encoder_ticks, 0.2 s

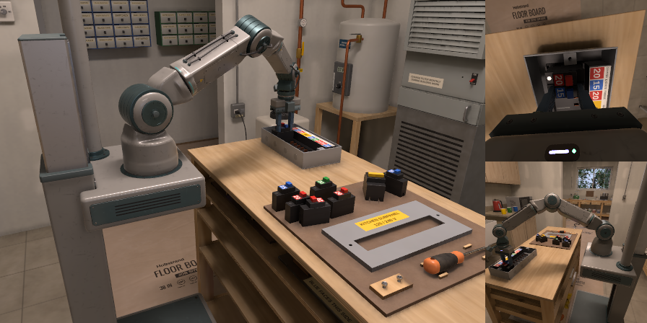R joints -9 60 31 68 -30 60 -47, 646 276 74, 0 1 -100, 100 -2 0, 41. Torso joints 529. Base. Camera -121 -970 521, 39 84 -38, 91 -42 0
1944,2730,2397,2817,1705,2728,1511,41,529,0,0,2048

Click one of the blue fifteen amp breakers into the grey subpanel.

1944,2731,2394,2824,1703,2720,1513,31,528,0,0,2048
